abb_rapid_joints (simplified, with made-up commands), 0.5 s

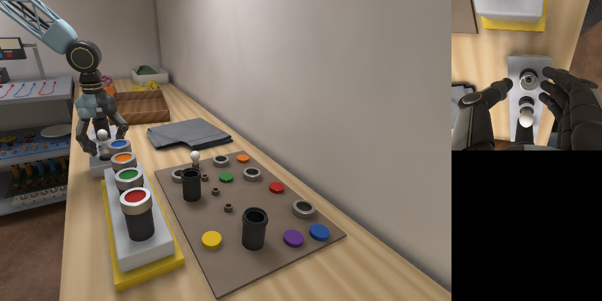R joints -35 54 -53 123 -110 -43 -10, 592 -74 899, 0 0 -100, -55 84 -1, 56, tips 0 -41 176, 30 38 178, 0 38 178, -30 38 178. Torso joints 584. Camera -123 -554 1279, 88 9 -46, 11 -99 2
MoveAbsJ [-35.1,53.5,-53.4,122.6,-110.3,-43.3,-9.7], v10, fine, tool0;
g_MoveTo 55.7;
Set_thumb [0.0,-40.5,175.9];
Set_index [30.3,38.2,178.0];
Set_middle [0.0,38.5,178.2];
Set_ring [-30.3,38.4,177.9];
Set_torso [583.5];

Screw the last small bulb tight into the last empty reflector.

MoveAbsJ [-24.5,50.9,-54.7,118.1,-118.6,-45.8,-29.5], v300, fine, tool0;
g_MoveTo 55.0;
Set_thumb [0.0,-40.2,175.6];
Set_index [30.3,39.0,178.3];
Set_middle [0.0,37.8,178.1];
Set_ring [-30.3,38.2,178.2];
